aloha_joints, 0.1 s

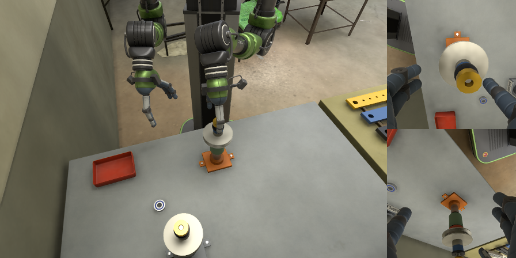R joints -13 -10 131 -6 -78 -146, 446 -110 222, 8 30 -95, -97 26 1, 117, tips 0 -68 146, 12 66 147, -12 66 147. L joints -27 3 121 -26 -92 -145, 473 71 234, 0 0 -100, 96 27 0, 88, tips 0 54 145, 12 -51 146, -12 -50 147. Torso joints 779. Base. Camera 951 104 776, -61 -14 -78, -15 99 -6
[-0.478, 0.051, 2.111, -0.455, -1.607, -2.534, 0.70, 0.000, 0.054, 0.145, 0.012, -0.051, 0.146, -0.012, -0.050, 0.147, -0.228, -0.181, 2.281, -0.096, -1.353, -2.549, 0.93, 0.000, -0.068, 0.146, 0.012, 0.066, 0.147, -0.012, 0.066, 0.147, 0.779, 0.000, 0.000, 0.000]

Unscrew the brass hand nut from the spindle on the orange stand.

[-0.409, 0.078, 2.090, -0.339, -1.538, -2.697, 0.70, 0.000, 0.054, 0.145, 0.012, -0.051, 0.147, -0.012, -0.051, 0.147, -0.220, -0.182, 2.280, -0.089, -1.351, -2.556, 0.93, 0.000, -0.068, 0.146, 0.012, 0.067, 0.147, -0.012, 0.067, 0.147, 0.779, 0.000, 0.001, 0.001]
